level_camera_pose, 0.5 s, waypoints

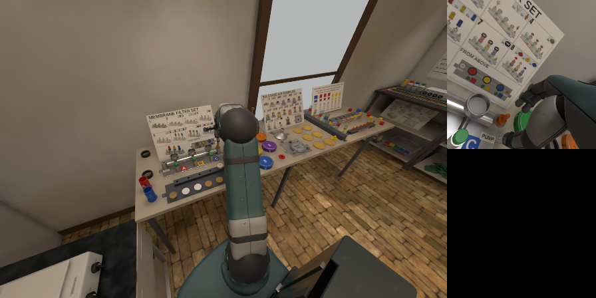R -37 560 747, 0 100 1, -13 -1 99, 47, tips 15 16 124, 24 78 125, 6 78 125. Base. Head -38 41. Camera 709, 0 65 76, 100 0 0
R491640437500600501487499599047t500500500i500500500m500500500 B500500500 E500500

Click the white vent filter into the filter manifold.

R494647411500600500487500599050t500498500i500502500m500501500
